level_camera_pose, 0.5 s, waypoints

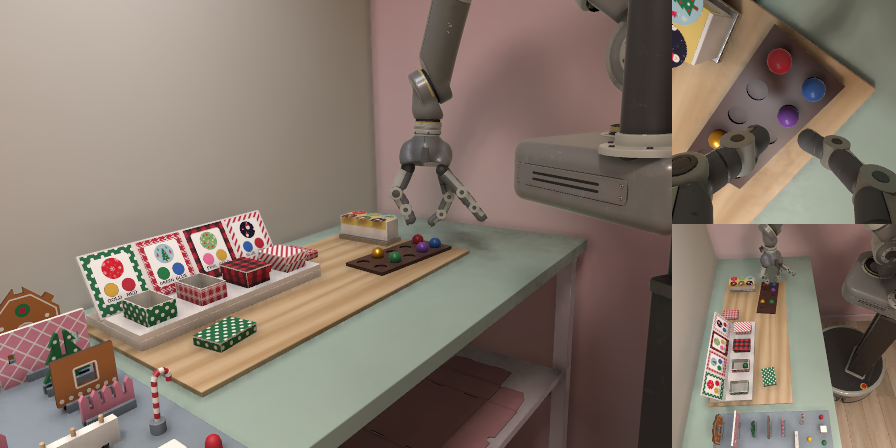R 176 275 1160, -9 99 -5, 98 7 -20, 25, tips 0 -25 176, 30 122 159, 0 23 178, -30 125 157. Base. Camera 371, -1 24 97, 100 5 0
R544569540491599495598507480025t500500500i500500500m500500500r500500500 B500500500

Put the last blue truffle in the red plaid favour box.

R553575546489599495598510481024i500503497
